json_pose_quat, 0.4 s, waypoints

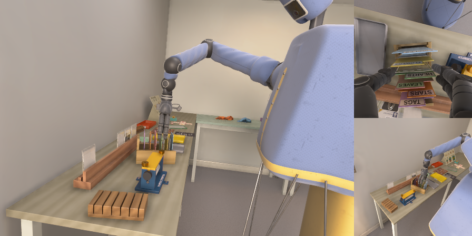R 644 -176 156, 3 1 -100, -31 95 0, 92, tips 0 -52 176, 15 55 178, -15 70 178. Camera 299 844 428, 25 -95 -17, -96 -27 9
{"arm": {"position": [0.644, -0.176, 0.156], "rotation": [0.016, -0.159, 0.987, 0.002], "gripper": 0.092, "thumb": [0.000, -0.052, 0.176], "index": [0.015, 0.055, 0.178], "middle": [-0.015, 0.070, 0.178]}}

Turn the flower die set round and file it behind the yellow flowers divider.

{"arm": {"position": [0.645, -0.176, 0.134], "rotation": [0.017, -0.159, 0.987, 0.002], "gripper": 0.089, "thumb": [0.000, -0.051, 0.176], "index": [0.015, 0.053, 0.178], "middle": [-0.015, 0.070, 0.177]}}
